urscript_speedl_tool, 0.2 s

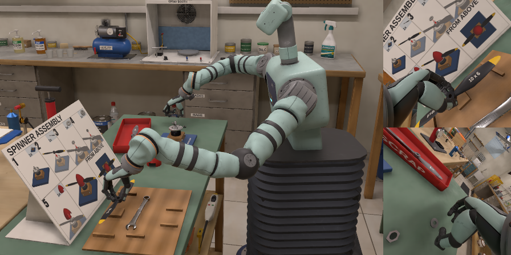R -91 658 1808, 0 100 0, -98 0 18, 18, tips 13 18 91, 14 61 92, 6 36 62. L -220 619 1034, 0 100 0, 99 0 -14, 14, tips 13 -24 104, 20 -50 106, 5 -51 105. Base. Camera 683, 0 36 93, 100 1 0

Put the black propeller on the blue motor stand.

speedl(in_tool([0.000, 0.000, 0.003, 0.00, 0.00, 0.00]), a=5) # right
rq_move(197) # right
set_thumb([0.000, 0.000, 0.000]) # right
set_index([0.000, 0.000, 0.000]) # right
set_middle([0.000, 0.000, 0.000]) # right
speedl(in_tool([0.000, 0.000, 0.000, 0.00, 0.00, 0.00]), a=5) # left
rq_move(255) # left
set_thumb([0.000, 0.000, 0.000]) # left
set_index([0.000, 0.000, 0.000]) # left
set_middle([0.000, 0.000, 0.000]) # left
set_base([0.000, 0.000, 0.00])
